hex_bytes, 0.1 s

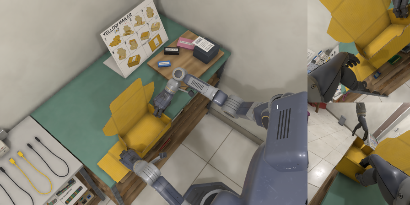R 36 1208 684, -16 97 -15, -63 -22 -74, 3, tips 15 44 121, 22 62 124, 5 62 123, -10 43 56, -22 42 51. L -98 1206 423, -10 99 11, 65 14 -74, 64, tips 15 -7 124, 21 -86 126, 4 -87 125, -12 -87 122, -28 -88 109. Base. Camera 2039, 0 85 53, 100 0 0

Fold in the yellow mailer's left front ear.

800800800800800800FF080080080080080080080080080080080080080080080085B7C58048028068386708007A780580083180080083D8047FF8458028008267FE800800800
